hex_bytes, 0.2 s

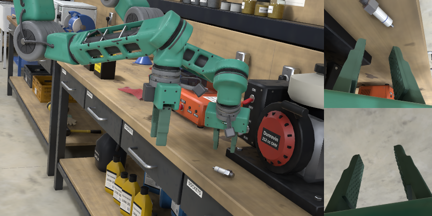R 30 336 996, 0 100 0, 23 0 -97, 47. L 224 414 1216, 12 91 39, -96 1 28, 36. Base. Camera 486, 3 25 97, 99 -12 0

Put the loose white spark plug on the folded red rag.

8008008008008008008B78407FB8286E093E500A66800800800
